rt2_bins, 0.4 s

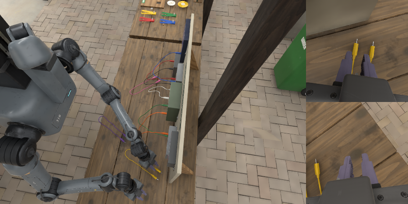R 497 -317 84, 45 -22 -86, -44 -90 0, 21. L 543 -150 74, 47 -24 -85, -45 -89 0, 21. Base. Camera 562 -334 1242, -7 47 -88, 99 15 0

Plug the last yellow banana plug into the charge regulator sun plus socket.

0 129 128 128 128 128 128 199 130 128 128 128 128 128 197 128 128 128
